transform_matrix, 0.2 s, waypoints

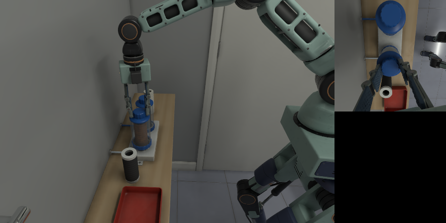R 635 0 203, -1 0 -100, -93 -37 1, 44. Base. Camera 434 610 611, 13 -83 -55, -99 -15 0
matrix: 0.369 -0.929 -0.009 0.635 -0.930 -0.369 0.000 0.000 -0.004 0.009 -1.000 0.203; gripper: 0.044
base: 0.000 0.000 0.000

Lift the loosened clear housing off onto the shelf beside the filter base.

matrix: 0.670 -0.742 0.004 0.635 -0.742 -0.670 0.002 0.000 0.001 -0.005 -1.000 0.208; gripper: 0.035
